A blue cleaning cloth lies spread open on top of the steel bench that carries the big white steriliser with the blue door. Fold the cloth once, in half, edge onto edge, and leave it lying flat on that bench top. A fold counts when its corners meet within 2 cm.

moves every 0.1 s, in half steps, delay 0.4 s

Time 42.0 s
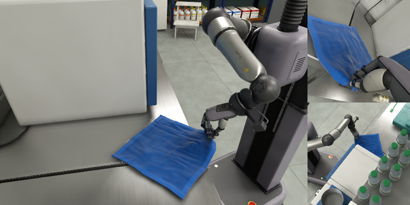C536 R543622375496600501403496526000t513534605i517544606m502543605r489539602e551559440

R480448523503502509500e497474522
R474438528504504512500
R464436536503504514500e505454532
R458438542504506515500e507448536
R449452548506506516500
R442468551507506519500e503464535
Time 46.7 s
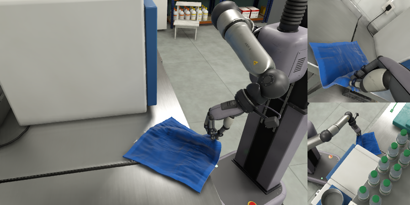C536 R542614368491600497402492517000t514534605i517544606m504544606r489539602e557552439

R447466558506508506500e476480547
R447476554506506506500e477486542
R455484547506506506500
R464488536504504505500
R477490523
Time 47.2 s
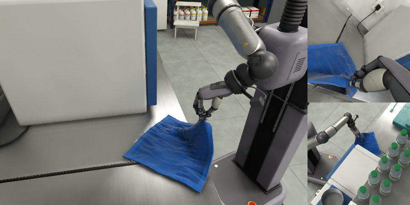C536 R533603380487599501403487522000t514534605i517544606m504544606r489539602e553546449

R491496511502502501500
R499498502
hold
hold
hold
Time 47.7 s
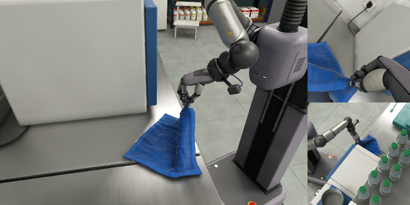C536 R524600389484599504405483525000t514534605i517544606m504544606r489539602e550543455

R499510512502500504500
R496524524502502508500
R493538536504504512500
R490546541503506514500e488506511
R487550542504506512500e486510507
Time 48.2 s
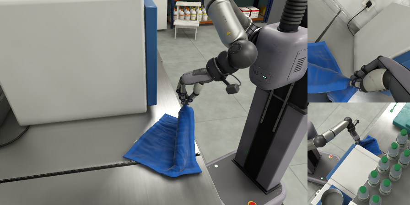C536 R524600389484599505405483526000t514534605i517544606m504544606r489539602e550544455

R486548536504506512500e486512503
R486542529503506509500
R488532521502506508500
R494520513501504506500
hold
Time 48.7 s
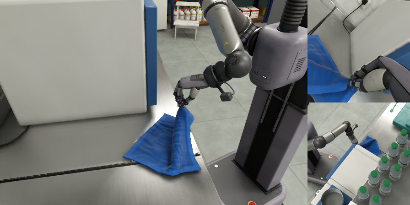C536 R521610397475596508408474529000t514534605i517544606m504544606r489539602e548545457

hold
hold
R497510505502500501500
R491524511502500504500
R486536514
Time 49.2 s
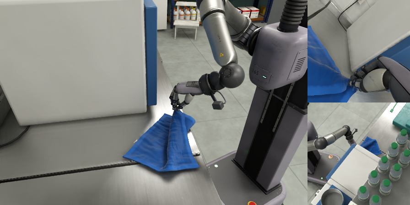C536 R519616401471595510410469531000t514534605i517544606m504544606r489539602e547546456

R484540513501500506500
R488536511
R493530507e491518496
R498516503
hold
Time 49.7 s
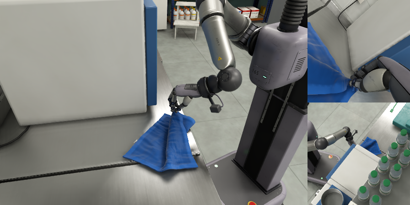C536 R517620403469594511411467531000t514534605i517544606m504544606r489539602e546548455

hold
R502500501
hold
hold
hold
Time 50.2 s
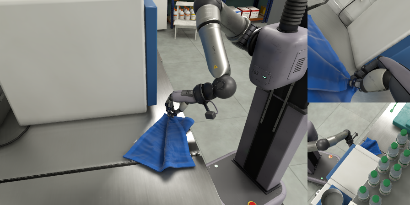C536 R515625404468594511411466531000t514534605i517544606m504544606r489539602e545550455

Rt502527487i499483493m500492496r500501500
R503496499t501512494i500495497m499501498r500508500
Rt499494499i500510500m499510499r500516500
Rt499487499i501514500m500513499r500517500
Rt500485499i500516499m500513500r500511500
Rt500489500i500509498m500507500r500506500
Rt500496500i500502499m500502500
Ri500499500
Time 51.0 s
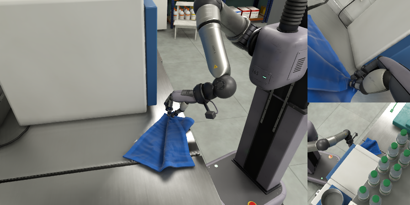C536 R515625404468594511411466531008t513530604i518550606m503552605r489552602e545550455

Rm500499501
R501496498
R504492498t500501500
R504488498
R509478494499496497500
R514462486499488494500
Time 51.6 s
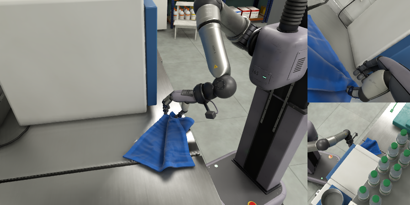C536 R515625404468594511411466531025t512520604i518558605m503558605r489558602e545550455

R521458461498480489500
R523468429496474485500e503498495
R522484402493470481500e499518476
R518496385493466478500e500530464
R518504382493464478500e503536456
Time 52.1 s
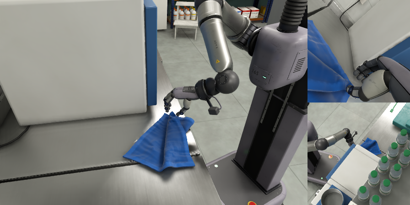C536 R517619401470595508408469525024t513521604i518558605m503557606r489558602e546547456

R519508381493464478500e505542453
R518516390493468481500e507548449
R517530406497472483500
R514540425496480488500
R513542444497486491500
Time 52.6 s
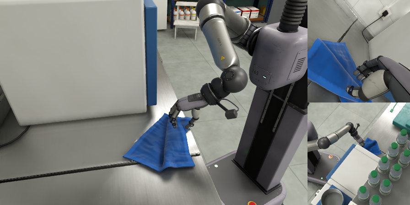C536 R522618376486599498401486502024t513521604i518558605m503557606r489558602e547553448

R510532463499490494500
R508516481
hold
hold
hold
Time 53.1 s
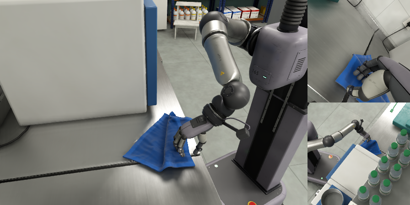C536 R526626359496600495401495486024t513521604i518558605m503557606r489558602e549563439

R499502502
R498510503497500501500
R496518502
R496522502
R499522502
hold
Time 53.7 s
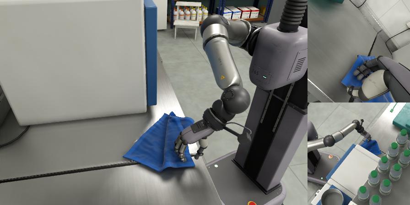C536 R526627358496600495401496485024t513521604i518558605m503557606r489558602e549564438

Rm500501500
hold
hold
Rt500504500i500495500m500496500r500495500
hold
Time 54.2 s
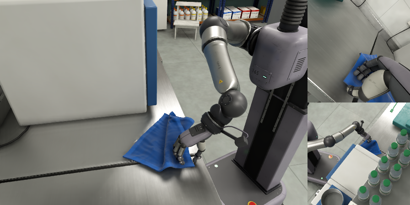C536 R525630359496600493401495485024t513521604i518558605m503557605r489558602e549565438

Ri500495500r500495500
R503506499t500503500i500495500m500497501r500494500
Rt500503500i500495500m500497501r500494500
R503508499501498498500i500495500m500496501r500494500
Rt500503501i500495500m500496501r500494500
Rt500503501i500495500m500496501r500494500
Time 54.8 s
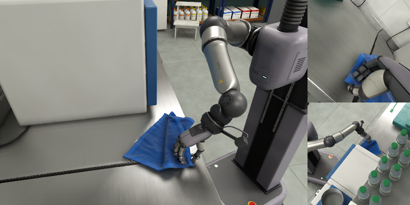C536 R525630359496600493401495485015t513525604i518552605m504553604r489552602e549565438

R504508501t500504500i500494500m500496500r500494500
Rt500506499i500494499m500496500r500494499
Rt500507499i500494498m500496500
Ri500497499m500496500
Rt500502500i500499500m500496501
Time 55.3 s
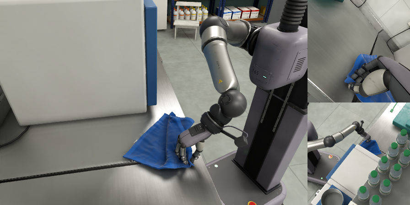C536 R525630359496600493401495485004t513529605i518546606m504546605r489543603e549565438

Rt501509498i499496499m500499500
Rt502520493i498489496m500496498
Rt504530487i498484493m500493496
R501500503t505532484i498482491
R496482507499500502500t505532484m501492496
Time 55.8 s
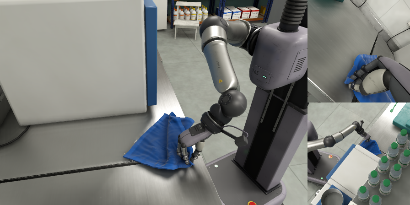C536 R525630359496600493401495485001t512529606i518543606m504542605r489539602e549565438

R488460511498502503500
R482438517496502507500
R473426518495502511500m501492496e493464529
R460422517495502516500
R442428507492504519500
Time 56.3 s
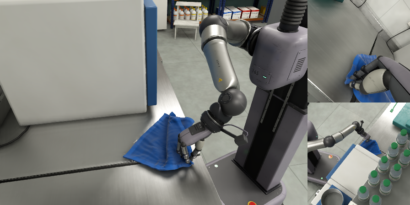C536 R524628359495600493401494485000t512532605i519542606m503542605r489539602e549563440

R427442497489504524500
R418470494488504528500
R415500499488504528500e489518498
R417526502490504527500e484532495
R421544503491504525500
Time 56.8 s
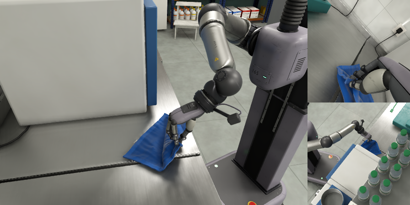C536 R513612362483598488403481488000t513533605i519542606m503542605r489539602e548556444

R436552499494502520500
R453552495496500514500
R468546493497500508500
R482538495
R492526497
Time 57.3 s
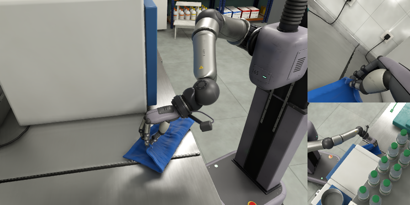C536 R494617361464591481408462493000t513533605i519542606m503542605r489539602e546563442

hold
R502504501
hold
hold
hold
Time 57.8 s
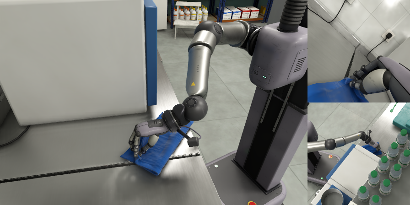C536 R489625360461590480409459493000t513533605i519542606m503542605r489539602e545570440

R498494499499502502500t503526487i497485493m501494496r500501501
R495492497498502503500t502512495i498497498m501503499r500509501
R494490498t500495499i499510500m500512500r500514501
R494490498t500488500i500516501m501513500r500517500
R493488500t501486500i499514499m501514500
R490490501i500509499m501507500
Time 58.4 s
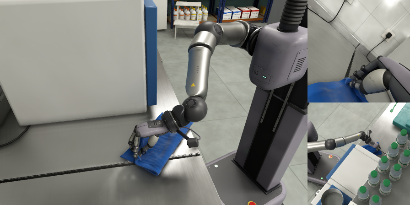C536 R488625360460589480409458494000t512533605i519543606m502543605r489541603e546570440

R484494506t500496500i499502499
R479500510
R471508515t500501500i500499500
R470512516
R470512516
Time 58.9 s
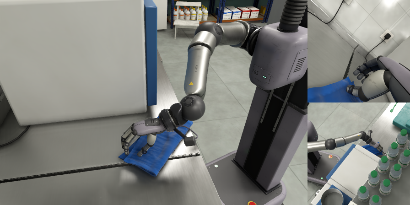C536 R486623360459589480410457494026t513520604i518559605m504558605r489558603e545570440

R471506515
R475496512
R482488509
R491488506
hold
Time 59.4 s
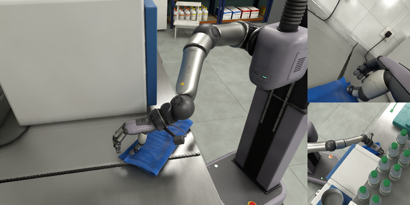C536 R479625363459589480410457494025t513521604i518558605m504558605r489558603e543573441

hold
hold
R508494498502498494500
R517490497504496486500
R524486492507494478500
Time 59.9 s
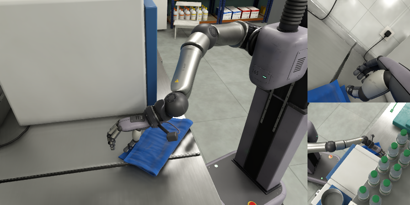C536 R476624364459589480410457494025t513521604i518558605m504558605r489558603e543572442

R531486489508492474500
R534492489510490471500
R535500490511490469500
R533508490512490472500
R530512491511490476500
R524514492509492479500
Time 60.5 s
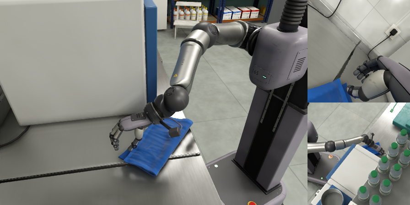C536 R481622363473595482405471489025t513521604i518558605m504558605r489558603e543571442

R518512495505494484500
R512506496
R507502500502498497500
hold
R502498501
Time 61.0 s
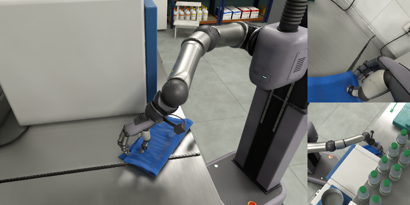C536 R487624361493599489402491480025t513521604i518558605m504558605r489558603e544574440

hold
hold
R503502499
R503508499
R500512500
R500512500
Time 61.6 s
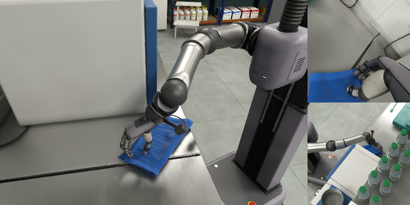C536 R489625361496599491402494479025t513521604i518558605m504558605r489558603e544575440

R500510500
R502506501
hold
R502500501t500504500i500498500r501496500
Rt501510498i500495499m500498500
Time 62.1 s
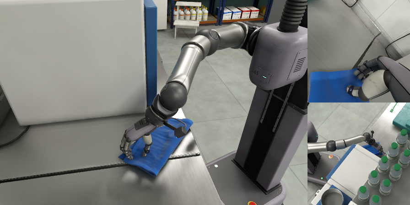C536 R488628361496599491402494479025t513521604i518558605m504558605r489558603e544576439

Rt501516496i500491498m500496499
Rt501511497i500494499r500497500
Rt500503499i500498500
Rt499497502m500499501r500497500
Rt499484503i500509501m500505501r500508500
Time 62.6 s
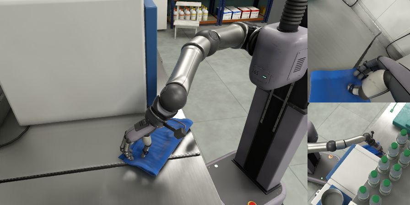C536 R488628361496599491402494479013t513530603i518553604m504557605r490554603e544577439

R503500499i500509501
Re498506503
hold
hold
Rt500498501
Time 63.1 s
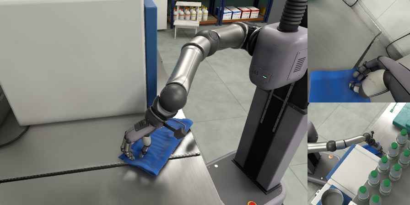C536 R488628361496599491402494479021t513524604i518557605m504558605r490558603e544577439

Rt500498501
hold
Rt500498500
R502500501
hold
hold
R503500499
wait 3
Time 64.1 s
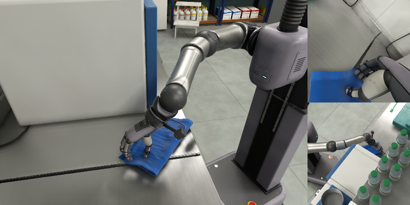C536 R488629361496599491402494479029t513518604i518560605m504559605r490561603e544577439

Rt500504500i500497500m500497500r500495500
Rt500505500i500496500m500496500r500494500
Rr500494499
Rt500505500i500496500m500496500r500494499
Rt500504500i500496500m500496500r500494500
Rt500504500i500496500
Rt500505500i500496500m500496500r500495500
Rt500505500i500496500m500496501r500494500
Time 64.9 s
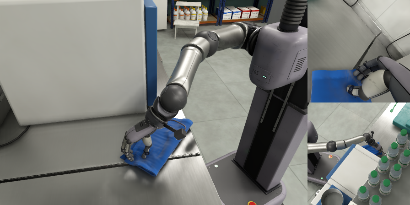C536 R489629361496599491402494479020t513523605i518556605m504555605r490554602e544577439

Rt500505500i500496500r500494500
Rt500505500i500495500m500496500r500494500
R502500501t500505500i500495500m500495500r500494499
Rt500506500i500495500m500495500r500494499
Rt500507500i500494500m500495500
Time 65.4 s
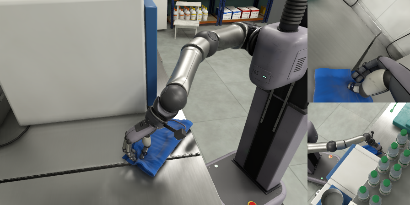C536 R488629361496599491402494479008t513529605i518550605m504549605r490546603e544577439

Rt500509499i500493499m500494499
Rt500504498i500492498m500493499
Rt500505498i500494498m500494499
Rt501519494i499490496m500495497
Rt502531489i498486494m500493495
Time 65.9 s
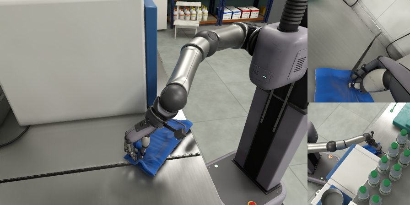C536 R488629361496599491402494479002t513531606i518546607m504545607r489539602e544577439

R503500499t503539483i497483492m501491494
R504492501499502502500m501490494
R506482502
R511470502498502503500i498482491
R514464504497502505500
